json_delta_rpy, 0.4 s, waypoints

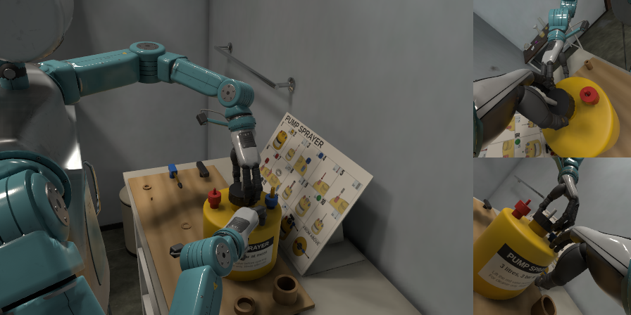R 449 -55 149, 45 35 -82, 64 51 57, 70, tips 15 5 125, 23 89 125, 6 90 125. L 472 43 213, 1 0 -100, 1 100 0, 62, tips 16 -9 124, 24 -86 125, 6 -86 125. Base. Camera 143 -644 696, 36 81 -47, 92 -39 5

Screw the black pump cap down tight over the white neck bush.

{"right": {"position": {"x": 0.1, "y": -1.4, "z": -17.6}, "rotation": {"roll": -1.7, "pitch": 3.1, "yaw": 0.2}, "grip": 0.57, "thumb": {"thumb_x": 0.1, "thumb_y": -0.5, "thumb_z": 0.0}, "index": {"index_x": -0.2, "index_y": -0.1, "index_z": 0.8}, "middle": {"middle_x": -0.4, "middle_y": -16.0, "middle_z": -0.5}}, "left": {"position": {"x": 1.9, "y": -1.5, "z": -1.0}, "rotation": {"roll": 0.3, "pitch": 0.6, "yaw": -48.5}, "grip": 0.49, "thumb": {"thumb_x": 0.3, "thumb_y": -22.0, "thumb_z": -2.0}, "index": {"index_x": -1.1, "index_y": 10.2, "index_z": 0.0}, "middle": {"middle_x": -0.2, "middle_y": 10.9, "middle_z": -1.7}}, "base": {"forward": -0.5, "left": 0.4, "turn_left": 0.0}}
